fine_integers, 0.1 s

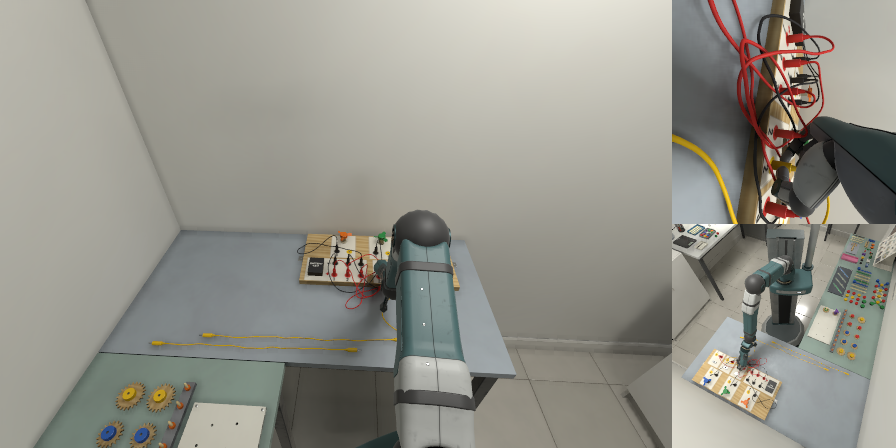R 635 -320 34, 21 -67 -71, 97 25 6, 0, tips 15 36 107, 18 56 110, 7 45 63. Base. Camera 19 141 872, 72 -29 -63, -37 -93 0
63540,-32002,3360,15146,19001,-5600,0,1549,3613,10676,1828,5628,10977,662,4480,6267,0,0,0

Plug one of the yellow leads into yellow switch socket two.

63597,-32126,2960,15150,18977,-5612,0,1798,4465,10125,2027,4930,10178,662,4430,6718,0,0,-1
